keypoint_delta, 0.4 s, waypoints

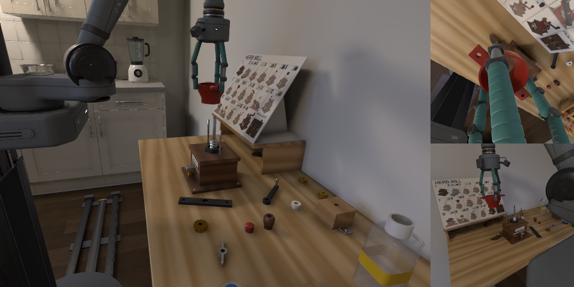R -9 109 815, 0 100 0, 98 0 17, 87. Base. Camera 381, 1 36 93, 100 -4 0

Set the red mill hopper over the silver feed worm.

R525498397511499487487500507 B500500500
